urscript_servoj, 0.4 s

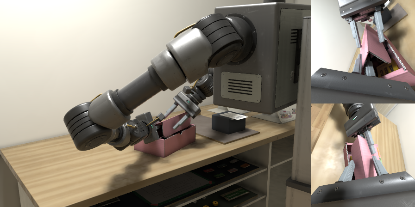R joints 79 30 -111 123 -19 -39 -137, 468 -14 124, 40 62 -67, 81 11 58, 53. L joints 48 40 -92 103 9 5 -15, 503 27 114, 36 -92 -15, -42 -2 -91, 9. Torso joints 795. Base. Camera -383 914 492, 69 -69 -23, -71 -70 -3
servoj([1.3838, 0.5281, -1.9442, 2.1386, -0.3313, -0.6769, -2.3880]) # right
rq_move(133) # right
servoj([0.8418, 0.7009, -1.6003, 1.8044, 0.1619, 0.0853, -0.2576]) # left
rq_move(235) # left
set_torso([0.795])
set_base([0.000, 0.000, 0.0000])

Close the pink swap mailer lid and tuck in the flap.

servoj([1.3276, 0.5441, -1.9468, 2.1260, -0.2625, -0.6900, -2.4854]) # right
rq_move(115) # right
servoj([0.7980, 0.6832, -1.6197, 1.7699, 0.2268, 0.1205, -0.4273]) # left
rq_move(255) # left
